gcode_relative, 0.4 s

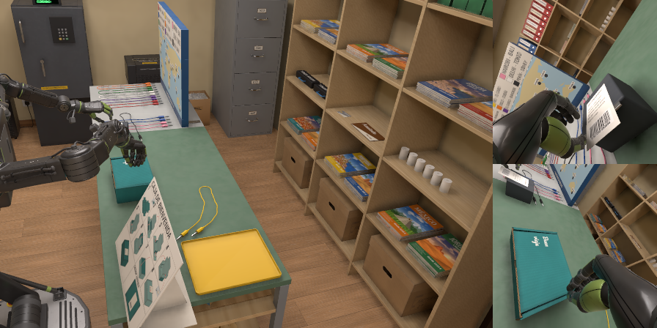R 509 39 1029, 0 0 -100, 72 70 0, 0, tips 15 41 124, 21 51 126, 4 49 125, -12 51 121, -28 53 109. L 456 636 947, 50 32 -81, -87 17 -47, 30, tips 15 -24 125, 21 -69 125, 4 -70 125, -12 -70 122, -27 -72 109. Base. Camera 376 -1385 1899, 34 78 -52, 93 -36 7

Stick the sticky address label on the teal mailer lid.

T1 G91 G1 X0.0 Y0.0 Z0.0 A0.0 B0.0 C0.0 S0.4
T2 G91 G1 X-27.1 Y-1.9 Z2.4 A-7.7 B-11.7 C-3.0 S30.8
